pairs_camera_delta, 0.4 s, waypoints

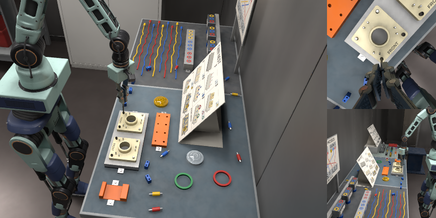R -174 -46 1275, -5 72 70, -65 51 -57, 4. Base. Camera 1001, 4 -71 -70

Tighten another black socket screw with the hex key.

position x=-1 y=+3 z=+3 rotation rx=-2.6 ry=+36.8 rz=+35.4 grip=-4 | base forward=+0 left=+0 turn_left=+0.0
